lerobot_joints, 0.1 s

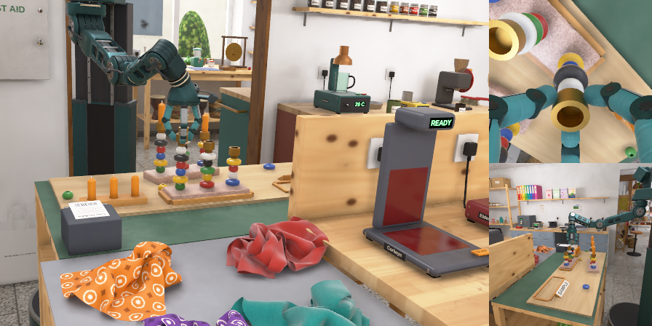R joints -40 65 48 43 -110 102, 478 422 199, 0 0 -100, 69 -72 0, 31, tips 0 -23 153, 20 12 153, -22 13 153. Torso joints 695. Base. Camera 1950 678 525, -97 -5 -26, -7 100 6
{"j1.pos": -39.6, "j2.pos": 65.5, "j3.pos": 47.6, "j4.pos": 43.1, "j5.pos": -110.0, "j6.pos": 102.1, "grip.pos": 21, "thumb_x.pos": 0.0, "thumb_y.pos": -23.2, "thumb_z.pos": 152.9, "index_x.pos": 20.0, "index_y.pos": 11.6, "index_z.pos": 153.1, "middle_x.pos": -21.8, "middle_y.pos": 12.6, "middle_z.pos": 152.9, "t1.pos": 695.1, "forward.pos": 0.0, "left.pos": 0.0, "turn_left.pos": 0.0}

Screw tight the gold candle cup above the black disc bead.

{"j1.pos": -39.5, "j2.pos": 64.8, "j3.pos": 49.2, "j4.pos": 43.0, "j5.pos": -109.1, "j6.pos": 104.5, "grip.pos": 11, "thumb_x.pos": 0.0, "thumb_y.pos": -20.2, "thumb_z.pos": 151.9, "index_x.pos": 16.0, "index_y.pos": 9.6, "index_z.pos": 152.1, "middle_x.pos": -18.8, "middle_y.pos": 10.6, "middle_z.pos": 151.9, "t1.pos": 695.1, "forward.pos": 0.0, "left.pos": 0.0, "turn_left.pos": 0.0}
